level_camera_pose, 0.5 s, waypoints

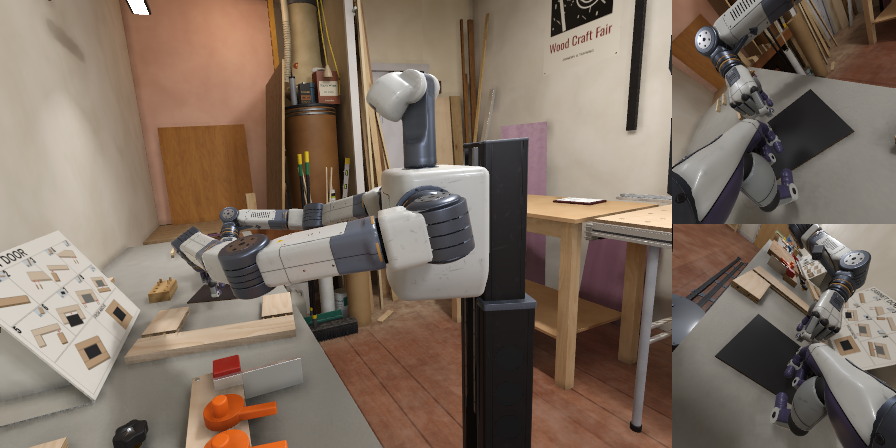R -383 362 1119, 1 99 -12, 4 -12 -99, 13, tips 17 27 106, 17 67 108, 6 43 75, -10 40 66, -21 39 59. L -378 361 972, -1 99 11, 5 11 -99, 13, tips 17 -27 106, 17 -67 107, 6 -43 74, -10 -41 66, -21 -39 59. Base. Camera 386, -1 18 98, 100 8 0
R404591530501599488504488401013t500500500i500500500m500500500r500500500l500500500 L405590493499599511505511401013t500500500i500500500m500500500r500500500l500500500 B500500500

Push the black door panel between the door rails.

R405597529501599489504489401014r500500501 L406597495499599511505511401013m500500499l500500499
